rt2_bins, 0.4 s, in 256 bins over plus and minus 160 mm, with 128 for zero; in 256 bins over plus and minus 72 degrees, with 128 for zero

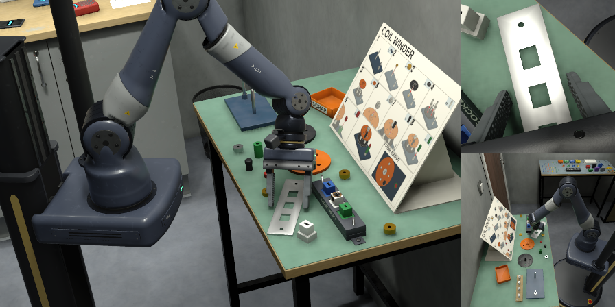R 455 -12 15, -3 -47 -88, -100 6 0, 68. Base. Camera 694 -1389 968, -22 84 -50, 98 19 -10

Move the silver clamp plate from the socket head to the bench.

0 129 128 136 128 128 128 97 128 128 128
